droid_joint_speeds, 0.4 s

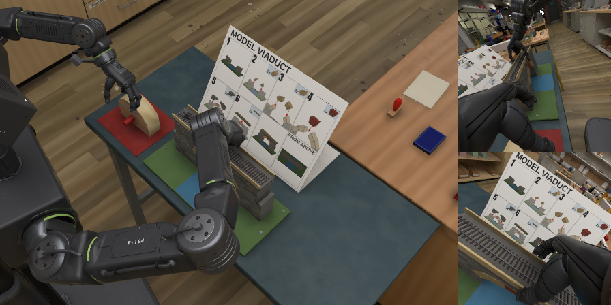R joints 116 38 -111 107 -94 57 -115, 526 -70 175, -15 14 -98, 97 20 -12, 53, tips 13 5 105, 20 70 105, 6 70 105, -8 36 47, -18 35 43. L joints 123 81 -115 128 123 -57 -5, 362 193 182, -30 -23 -93, -61 79 0, 66, tips 12 0 105, 20 -79 105, 6 -79 106, -8 -34 56, -18 -32 50. Torso joints 635. Base. Camera 160 -697 1177, 30 49 -82, 84 -54 -1

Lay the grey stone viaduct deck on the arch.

[0.01, 0.12, -0.05, 0.28, -0.46, -0.12, 0.34, 0.53, 0.000, 0.000, 0.000, 0.000, 0.000, 0.000, 0.000, 0.000, 0.000, 0.000, 0.000, 0.000, 0.000, 0.000, 0.000, 0.00, 0.00, 0.00, 0.00, 0.00, 0.00, 0.00, 0.17, 0.000, 0.000, 0.000, 0.000, 0.000, 0.000, 0.000, 0.000, 0.000, 0.000, 0.000, 0.000, 0.000, 0.000, 0.000, 0.000, 0.000, 0.000, 0.000]
